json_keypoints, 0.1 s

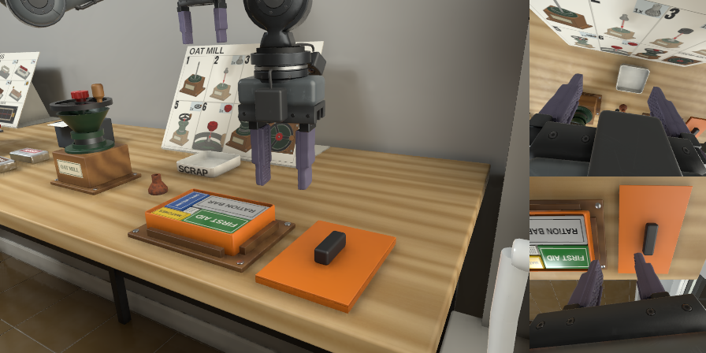R 202 -432 114, 0 1 -100, 18 -98 -1, 45. L 568 -13 285, 0 0 -100, 0 -100 0, 94. Base. Camera -223 -679 285, 79 51 -33, 53 -85 -5
{"right": {"points": [202.4, -433.3, 234.4, 196.1, -400.4, 114.6, 207.6, -464.5, 114.2]}, "left": {"points": [568.2, -13.2, 404.9, 568.2, -70.3, 285.0, 568.2, 43.7, 284.9]}, "base": [0.0, 0.0, 0.000]}

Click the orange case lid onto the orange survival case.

{"right": {"points": [207.5, -466.4, 230.4, 206.7, -434.0, 110.4, 208.1, -499.1, 110.5]}, "base": [-0.2, 0.0, 0.000]}
